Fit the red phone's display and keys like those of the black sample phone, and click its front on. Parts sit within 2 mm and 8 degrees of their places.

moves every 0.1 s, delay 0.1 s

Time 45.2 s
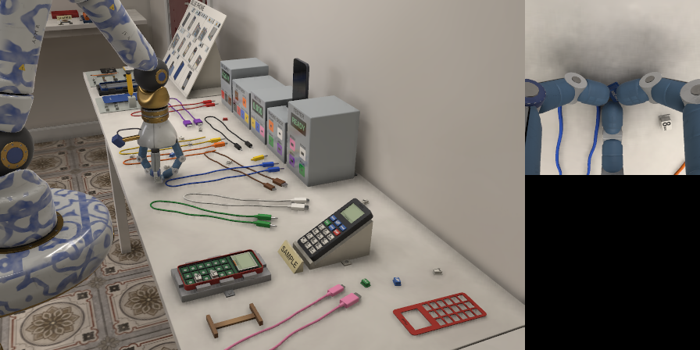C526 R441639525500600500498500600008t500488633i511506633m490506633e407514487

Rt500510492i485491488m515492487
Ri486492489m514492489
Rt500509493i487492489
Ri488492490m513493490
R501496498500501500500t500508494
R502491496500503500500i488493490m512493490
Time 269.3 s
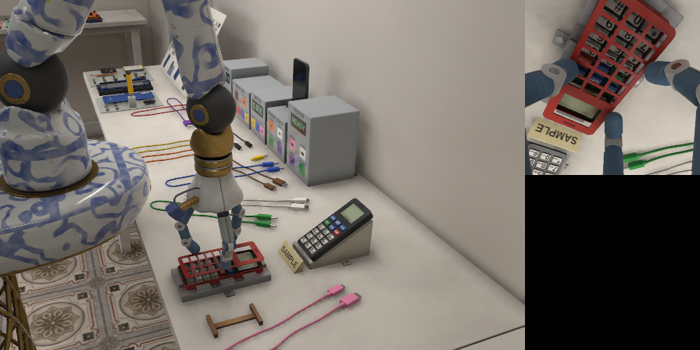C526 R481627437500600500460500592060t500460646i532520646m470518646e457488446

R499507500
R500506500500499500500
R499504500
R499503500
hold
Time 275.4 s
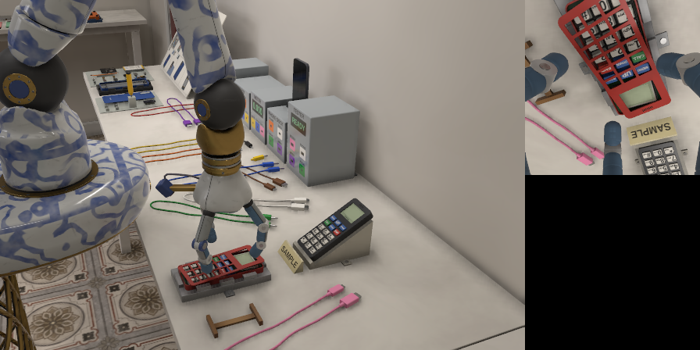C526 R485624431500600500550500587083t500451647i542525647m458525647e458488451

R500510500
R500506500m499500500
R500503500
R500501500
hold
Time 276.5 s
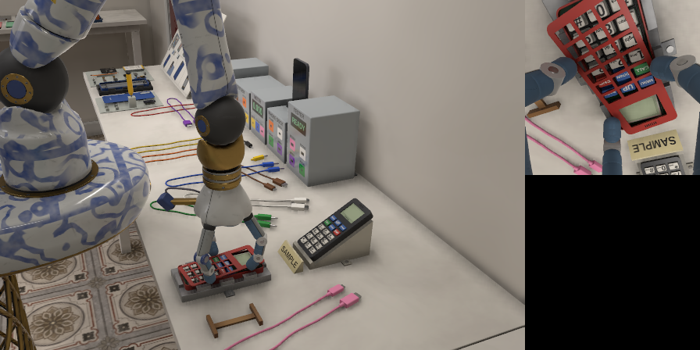C526 R485630431500600500550500587068t500459647i537521647m463521647e462491448

Ri491495498m508496498
Rt500506499m509496498
Rt500505499
hold
hold
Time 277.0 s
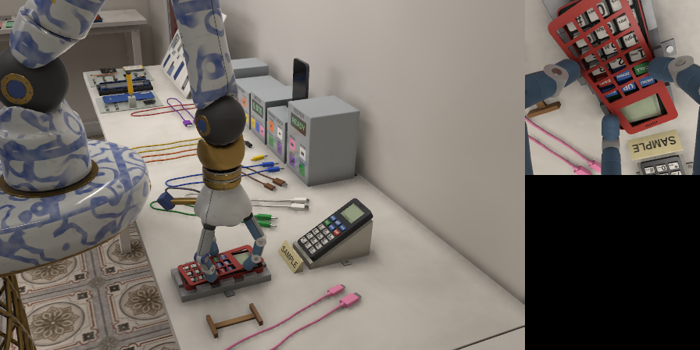C526 R485629431500600500550500587063t500462646i536521647m466517646e462491448

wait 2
R500499500
R500497500500501499500
R499497500500504499500
R498499499500507500500
R498500499500508500500
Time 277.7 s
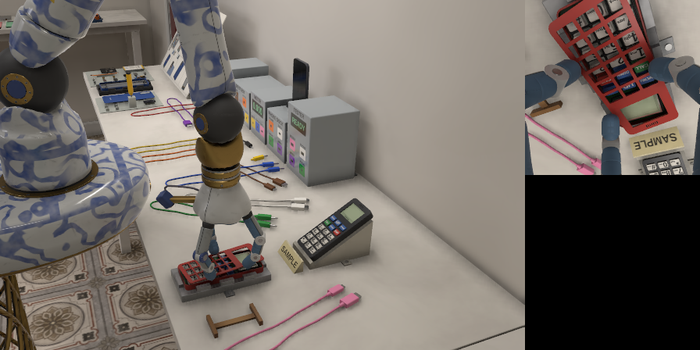C526 R485629431501600500553500585063t500462646i536521647m466517646e461491448

R499500499500507500500
R499499499500505500500
R499500500500503500500
hold
R499500500500501500500
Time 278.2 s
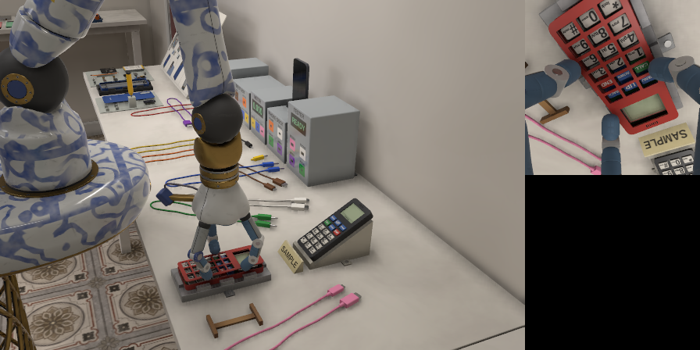C526 R484629431500600500561500579063t500462646i536521647m466517646e461491449

hold
hold
hold
R500502500
R500504500501500501500
R501504500
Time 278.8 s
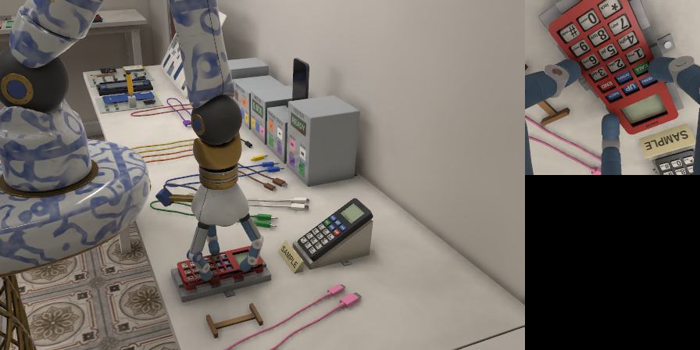C526 R484629431500600500561500579063t500462646i536521647m466517646e461491448

hold
R500501500
hold
hold
hold
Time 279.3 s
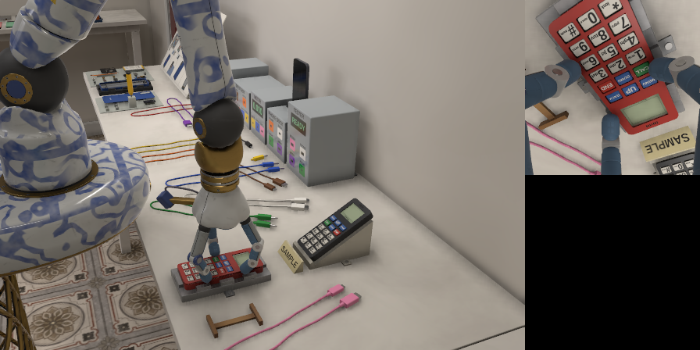C526 R484630431499600501562500579063t500462646i536521647m466517646e462492448

Rt500503499m504500499
Rt500498500i497498499m500502500
Rt500494500i502501500m495505500
Rt500492501i504502500m494506501
Rt500493501m493506501
Ri505502500m496503500
Rt500499500m499501500
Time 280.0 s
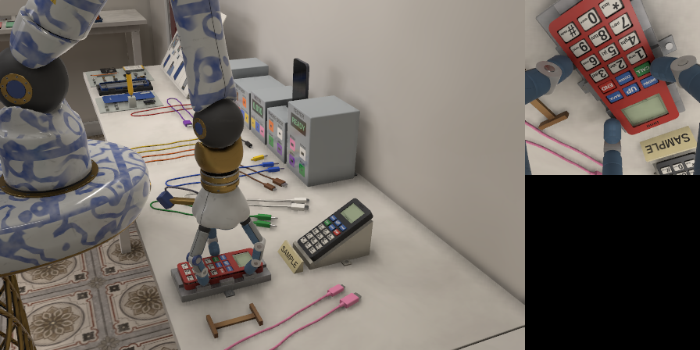C526 R484630431499600501561500579073t500455647i537522646m461522647e462492448

Ri504502501
hold
Ri499500500
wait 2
R500494500t500499500i501500500m499500500
R500488500500499500500t500498500m498501500
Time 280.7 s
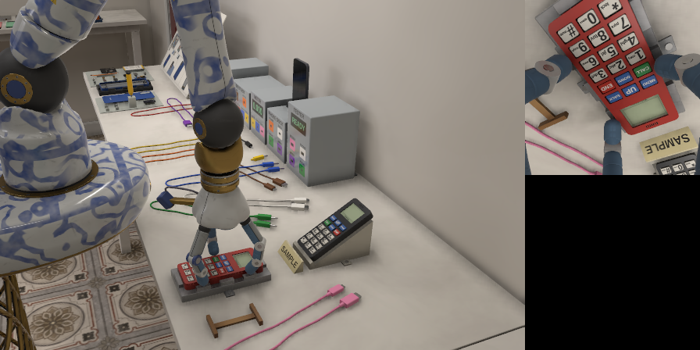C526 R484630431499600501561500579077t500454647i540524646m460523647e462492448

R501485500500497500500
R502486502500495500500t500503500i497499500m503498500
R505491505500487500500t500510500i492496500m508495500e494496509
R508497508500479500500t500512500i490494500m510494500
R510500510500475500500t500512500i490494500m510494500
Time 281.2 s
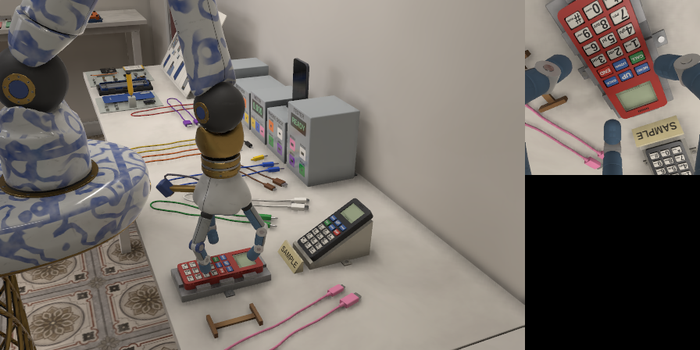C526 R485624432500600501553499585073t500456647i539523647m462522647e457488451

R510500510500475500500t500513500i490494500m511494500
R507500508500480500500t500513500i490494500m511494500
R505500505500487499500t500513500i490494500m511494500
R503500503500492499500t500513500i490494500m511494500
R501499501500495500500i489494500m511494500
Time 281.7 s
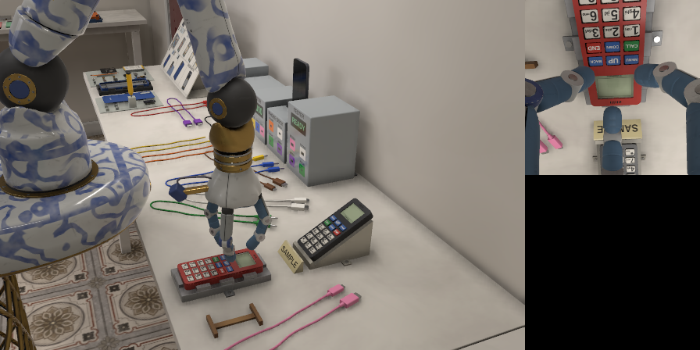C526 R489624436500600500519500598036t500476647i524514647m477513647e458489452

Rt500506500i490494500m505497500
R501500500500499500500t500504500i495497500m505497500
Rt500502499i498499499m502499499
R500500501t500506497i495497497m507496497
Rt500500499i498499500m502499500
